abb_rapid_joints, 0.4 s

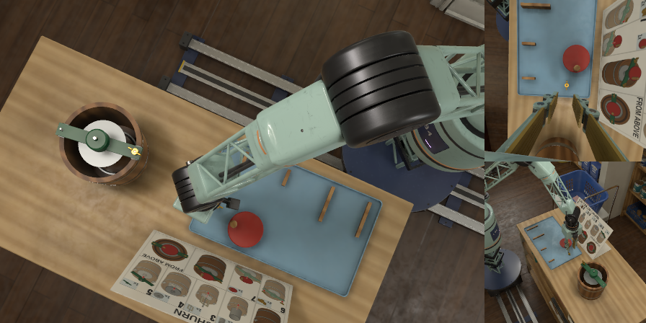R joints 4 43 107 -1 29 47, 774 -51 139, 0 -1 -100, 77 64 -1, 40. Torso joints 215. Base. Camera 738 70 1506, -6 -13 -99, -93 37 1
MoveAbsJ [3.8,43.3,107.5,-0.8,29.4,47.1], vmax, fine, tool0;
g_MoveTo 40.5;
Set_torso [215.1];
Set_base [0.0,0.0,0.0];

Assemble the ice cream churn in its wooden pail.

MoveAbsJ [2.8,47.0,110.0,0.4,22.8,42.4], vmax, fine, tool0;
